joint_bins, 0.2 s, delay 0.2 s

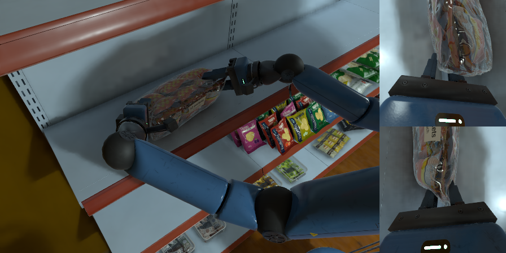R joints -32 30 82 8 -45 82, 681 191 530, 73 57 -38, 30 23 92, 30. L joints 35 35 73 64 -83 22, 692 399 531, 71 -59 -37, -29 24 -93, 29. Torso joints 815. Camera 178 618 1047, 55 -39 -73, -59 -81 -1

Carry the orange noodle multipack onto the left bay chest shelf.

129 127 131 131 126 127 255 129 129 128 128 128 128 254 128
